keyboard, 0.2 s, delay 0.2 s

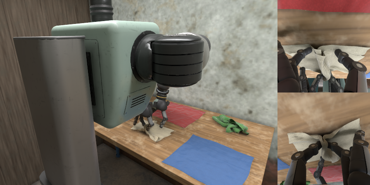R 34 484 837, 13 99 10, -61 0 79, 0, tips 0 -12 143, 23 83 143, 0 6 144, -23 77 145. L 94 502 915, -19 97 -17, 69 0 -72, 57, tips 0 37 145, 23 -102 130, 0 -37 146, -23 -102 129. Base. Camera 520, -1 32 95, 100 2 0

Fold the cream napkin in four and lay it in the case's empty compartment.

R> thumb 0 1 0 L> x28 thumb 0 -8 -2 index 0 6 6 middle 0 12 -3 ring 0 6 4
